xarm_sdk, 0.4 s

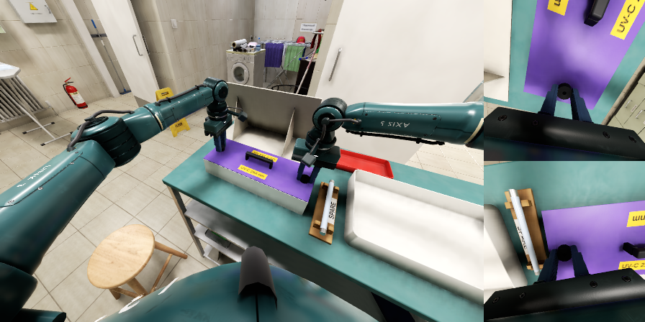R 464 -170 92, 0 0 -100, 32 95 0, 25. L 605 117 94, 0 1 -100, -93 36 0, 25. Base. Camera 113 5 466, 74 5 -67, 6 -100 0
right.set_servo_cartesian([463.8, -170.0, 92.5, 180.0, 0.0, 161.5])
right.set_gripper_position(194)
left.set_servo_cartesian([605.2, 117.3, 94.2, 179.8, 0.4, -111.3])
left.set_gripper_position(193)
base.move(0.0, 0.0, 0.0)

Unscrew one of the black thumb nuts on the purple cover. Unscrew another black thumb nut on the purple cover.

right.set_servo_cartesian([463.7, -169.0, 92.4, 180.0, 0.0, 210.0])
right.set_gripper_position(127)
left.set_servo_cartesian([605.0, 116.4, 95.3, 180.4, 0.2, -63.7])
left.set_gripper_position(120)
